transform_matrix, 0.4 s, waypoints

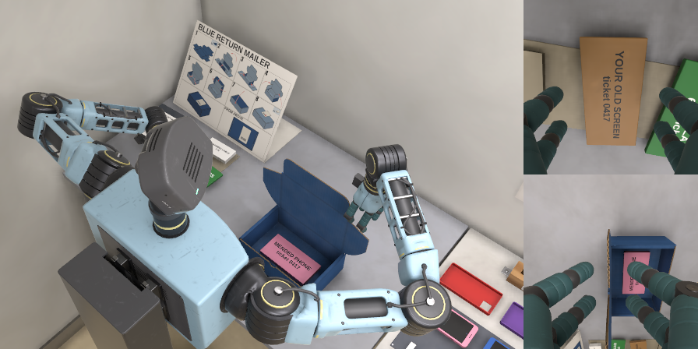R 463 -184 272, 1 10 -99, -100 2 0, 30, tips 19 -23 131, 19 23 131, -19 23 131, -19 -23 131. L 340 412 66, -1 0 -100, 99 16 -1, 87, tips 19 52 131, 19 -51 131, -19 -52 132, -19 52 132. Base. Camera -309 -546 1410, 48 43 -77, 66 -75 0
right matrix: -0.016 -1.000 0.005 0.463 -0.995 0.016 0.101 -0.184 -0.101 -0.004 -0.995 0.272; gripper: 0.030; thumb: 0.019 -0.023 0.131; index: 0.019 0.023 0.131; middle: -0.019 0.023 0.131; ring: -0.019 -0.023 0.131
left matrix: -0.161 0.987 -0.005 0.340 0.987 0.161 0.000 0.412 0.001 -0.005 -1.000 0.066; gripper: 0.087; thumb: 0.019 0.052 0.131; index: 0.019 -0.051 0.131; middle: -0.019 -0.052 0.132; ring: -0.019 0.052 0.132
base: 0.000 0.000 0.000

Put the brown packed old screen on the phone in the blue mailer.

right matrix: -0.021 -1.000 0.005 0.463 -0.995 0.021 0.101 -0.185 -0.101 -0.003 -0.995 0.272; gripper: 0.029; thumb: 0.019 -0.022 0.130
left matrix: -0.156 0.988 0.006 0.342 0.988 0.156 0.000 0.403 0.000 0.006 -1.000 0.024; gripper: 0.082; thumb: 0.019 0.049 0.132; index: 0.019 -0.046 0.132; middle: -0.019 -0.047 0.132; ring: -0.019 0.047 0.132
